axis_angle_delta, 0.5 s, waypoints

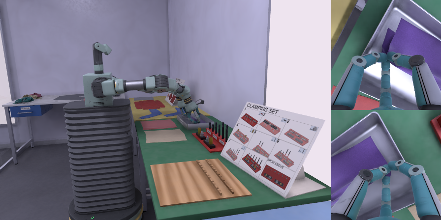R 689 -131 51, 41 -14 -90, -82 -50 -29, 7, tips 0 3 145, 11 7 145, -16 10 145. L 678 104 45, 40 14 -90, 82 -50 29, 0, tips 0 11 145, 5 -2 142, -6 -4 144. Base. Camera 175 -1733 486, 17 96 -20, 98 -18 -3

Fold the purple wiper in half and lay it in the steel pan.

right position: -1.0 0.0 -1.2; rotation: -0.14 0.99 0.02 3.2; gripper: 0.0; thumb: 0.0 0.4 -0.2; index: -0.6 -0.3 -0.3; middle: 0.3 -0.2 -0.3
left position: -1.0 0.0 -1.0; rotation: 0.05 0.99 0.11 3.1; thumb: 0.0 -1.1 -0.6; index: -1.0 0.5 -0.7; middle: 1.2 0.8 -0.8
